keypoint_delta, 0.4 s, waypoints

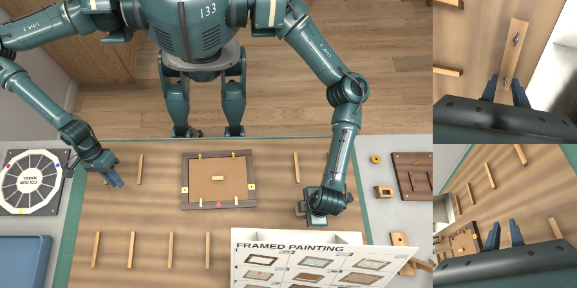R -366 818 175, 30 80 -52, -89 43 14, 20. L 246 884 93, 0 100 0, -1 0 -100, 30. Base. Camera 923, -5 94 35, 100 5 0

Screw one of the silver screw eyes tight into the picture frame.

R500499500 L500500500500499530500499470 B500500500
